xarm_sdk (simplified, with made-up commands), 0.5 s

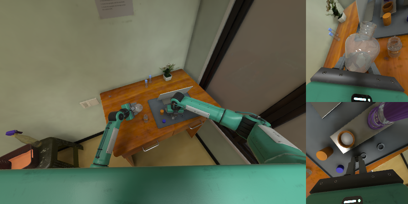R 569 -164 30, 0 0 -100, -7 -100 0, 11. L 624 117 76, 70 -46 -55, -70 -30 -64, 59. Base. Head -1 52. Camera 130 -2 776, 62 -1 -79, -2 -100 0
right.set_servo_cartesian([568.5, -163.7, 30.2, 179.9, 0.2, -4.1])
right.set_gripper_position(86)
left.set_servo_cartesian([623.6, 117.0, 75.6, -130.5, -32.2, -98.6])
left.set_gripper_position(458)
base.move(0.0, 0.0, 0.0)
head.move(-1.1, 51.8)

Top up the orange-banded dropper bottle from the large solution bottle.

right.set_servo_cartesian([568.6, -163.9, 30.2, 179.9, 0.2, -4.1])
right.set_gripper_position(64)
left.set_servo_cartesian([686.1, 65.4, 83.4, -163.5, -64.6, -73.0])
left.set_gripper_position(413)
